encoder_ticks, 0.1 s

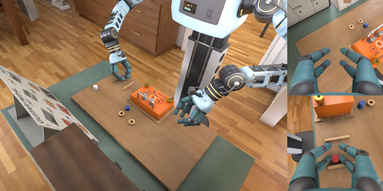R joints -1 59 -27 112 80 -58 32, 375 -196 49, 10 57 -82, 99 -17 0, 17, tips 18 -16 131, 19 16 131, -19 17 132, -19 -17 132. L joints 29 74 -54 127 50 -45 111, 450 203 133, 49 -34 -80, -58 -81 -1, 24, tips 19 20 131, 19 -21 131, -19 -20 131, -19 20 131. Torso joints 705. Base. Camera 875 367 665, -54 -46 -71, -68 73 5
2038,2723,1740,3324,2963,1392,2410,17,18,-16,131,19,16,131,-19,17,132,-19,-17,132,2378,2885,1430,3494,2622,1534,3311,24,19,20,131,19,-21,131,-19,-20,131,-19,20,131,705,0,0,2048

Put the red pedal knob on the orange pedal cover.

2039,2722,1740,3323,2962,1392,2410,17,18,-17,131,19,17,131,-19,13,130,-19,-15,131,2305,2894,1442,3519,2431,1548,3534,24,19,20,131,19,-21,131,-19,-20,131,-19,20,131,705,0,0,2048
